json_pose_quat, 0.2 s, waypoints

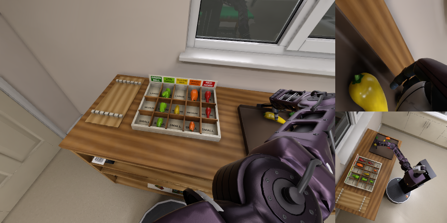R 150 -787 45, -42 -19 -89, 43 -90 0, 34, tips 13 7 105, 12 71 105, 6 36 62, -8 34 56, -18 33 50. Base. Head -34 49. Camera 114 -49 581, 54 -37 -75, -56 -83 0
{"arm": {"position": [0.150, -0.787, 0.045], "rotation": [0.050, 0.947, 0.213, -0.233], "gripper": 0.034, "thumb": [0.013, 0.007, 0.105], "index": [0.012, 0.071, 0.105], "middle": [0.006, 0.036, 0.062], "ring": [-0.008, 0.034, 0.056], "little": [-0.018, 0.033, 0.050]}, "base": [0.000, 0.000, 0.000], "head": [-0.600, 0.851]}

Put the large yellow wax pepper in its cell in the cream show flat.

{"arm": {"position": [0.151, -0.787, 0.028], "index": [0.012, 0.072, 0.105], "ring": [-0.009, 0.034, 0.056]}}
